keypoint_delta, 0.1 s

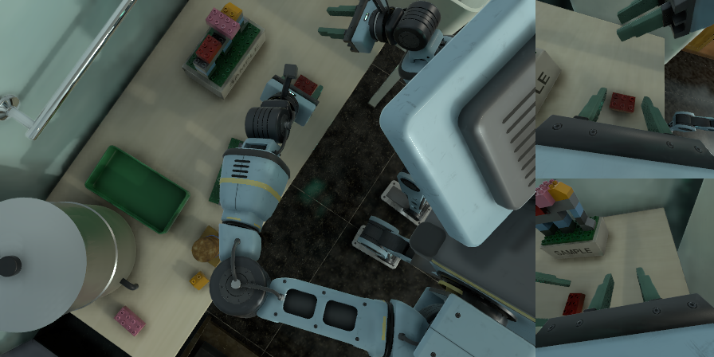R 127 934 439, -74 58 33, 40 0 92, 41. L 75 962 308, 40 68 62, 84 0 -54, 62. Base. Camera 1014, -1 100 9, 100 1 0

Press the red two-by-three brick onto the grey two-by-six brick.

R500500500 L503505504500501499501501500 B500500500
